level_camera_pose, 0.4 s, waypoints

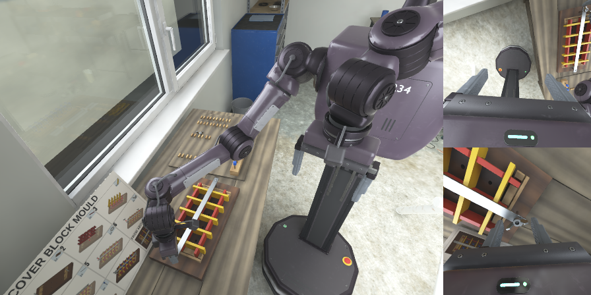R -199 759 344, -1 100 0, 23 0 -97, 52. L 191 374 306, 0 100 0, -80 0 60, 110. Base. Camera 854, -4 66 75, 100 5 0
R450690336499600500523500403052 L548594327500600500420500560110 B500500500

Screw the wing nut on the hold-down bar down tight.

R450690336500600501547501412052 B499500500
